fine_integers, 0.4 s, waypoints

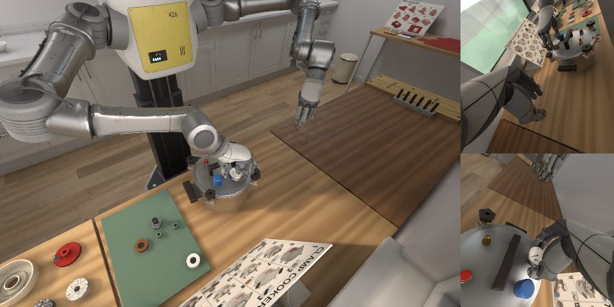R 623 -46 168, 0 -1 -100, 37 93 -1, 51, tips 13 17 134, 26 85 135, 7 85 135, -11 44 71. L 603 271 232, 0 0 -100, -57 82 0, 32, tips 15 -27 135, 26 -74 136, 7 -75 136, -11 -43 71. Base. Camera 956 -342 703, -55 44 -71, 61 79 2
62259,-4643,16755,5917,30824,-211,5092,1314,1743,13402,2604,8451,13532,653,8459,13542,-1069,4353,7100,60292,27076,23204,9459,-29948,42,3170,1460,-2665,13450,2564,-7429,13593,699,-7481,13552,-1082,-4336,7139,0,0,0

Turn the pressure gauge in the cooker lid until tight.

62436,-4615,16921,-5568,30922,-23,5118,1347,1748,13406,2606,8463,13533,654,8444,13538,-1029,4317,7106,60275,27106,23179,9455,-29943,49,3157,1445,-2677,13449,2565,-7425,13594,698,-7474,13547,-1080,-4336,7149,-10,-15,-2
